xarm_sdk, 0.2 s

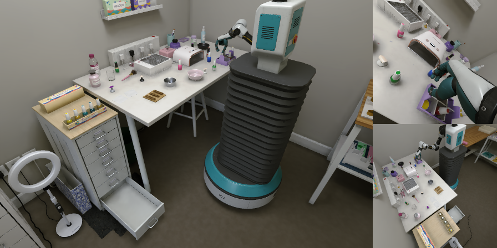R 450 -296 858, 8 2 -100, 99 8 8, 24, tips 15 27 125, 24 66 125, 7 66 125, -10 40 66, -21 39 60. Base. Camera -351 1149 1456, 48 -62 -62, -79 -61 1
arm.set_servo_cartesian([450.2, -296.3, 857.8, 175.5, -0.8, 94.8])
arm.set_gripper_position(208)
arm.move_thumb(14.8, 27.5, 124.6)
arm.move_index(23.7, 66.1, 125.2)
arm.move_middle(6.5, 65.9, 125.1)
arm.move_ring(-10.0, 40.0, 65.9)
arm.move_little(-21.0, 38.7, 59.9)
base.move(0.0, 0.0, 0.0)

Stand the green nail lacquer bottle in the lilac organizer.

arm.set_servo_cartesian([445.9, -269.1, 858.4, 175.9, -0.6, 104.2])
arm.set_gripper_position(209)
arm.move_thumb(14.9, 27.6, 124.6)
arm.move_index(23.7, 65.9, 125.2)
arm.move_middle(6.5, 65.8, 125.1)
arm.move_ring(-10.1, 40.2, 66.1)
arm.move_little(-20.7, 38.6, 59.8)
base.move(-0.1, -0.1, 0.0)
